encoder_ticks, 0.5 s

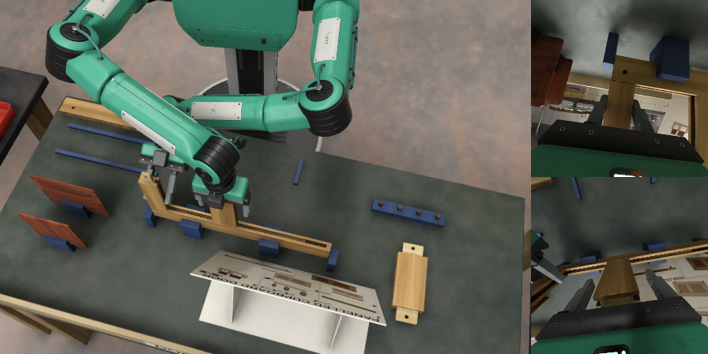R joints 110 7 -109 74 -67 80 -109, 637 37 189, 0 0 -100, 16 99 0, 95. L joints 97 1 -109 103 34 -81 107, 606 -134 133, 84 -13 -53, 15 99 0, 44. Torso joints 505. Base. Camera 1111 188 1244, -47 -6 -88, -11 99 -1
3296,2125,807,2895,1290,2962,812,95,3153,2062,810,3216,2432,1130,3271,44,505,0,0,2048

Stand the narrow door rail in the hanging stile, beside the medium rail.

3292,2126,805,2900,1288,2958,814,95,3149,2063,807,3215,2432,1134,3272,67,506,0,0,2048
